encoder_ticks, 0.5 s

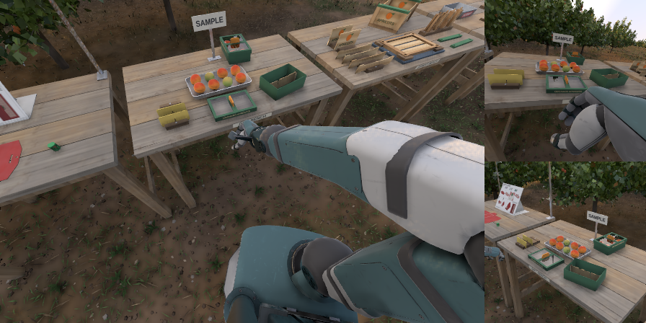R joints -35 -9 142 0 45, 393 275 98, 0 52 -85, 100 0 0, 27, tips 15 26 124, 21 68 125, 4 68 125. Torso joints 476. Base. Camera 7 185 594, 53 9 -84, 17 -98 0
1651,1944,3661,2053,2564,27,15,26,124,21,68,125,4,68,125,476,0,0,2048

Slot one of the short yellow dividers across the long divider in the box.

1649,1943,3661,2053,2565,27,15,26,124,21,68,125,4,67,124,476,147,16,2193
